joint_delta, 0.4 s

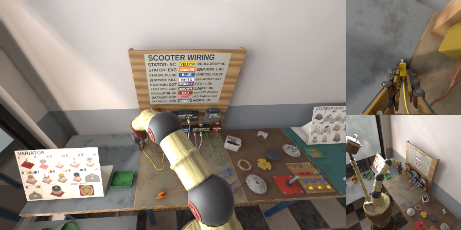R joints -19 34 27 71 -1 37 3, 717 231 23, 16 5 -99, 27 -96 0, 11. Torso joints 212. Base. Camera 60 172 863, 73 -21 -65, -27 -96 0

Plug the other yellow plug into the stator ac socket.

R499464486512494540509489 B500500500
